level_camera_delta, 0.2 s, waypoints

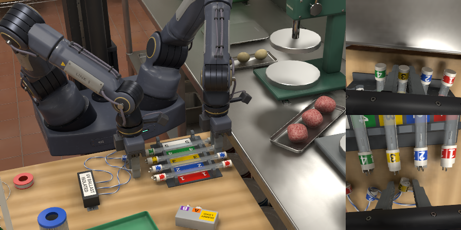R -144 935 1246, 0 100 0, 28 0 -96, 33. L 82 929 1320, 0 100 0, 27 0 -96, 17. Camera 949, -2 52 85, 100 4 0

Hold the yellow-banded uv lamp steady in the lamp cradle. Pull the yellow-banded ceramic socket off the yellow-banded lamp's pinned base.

R500490500 L500490500500500500483
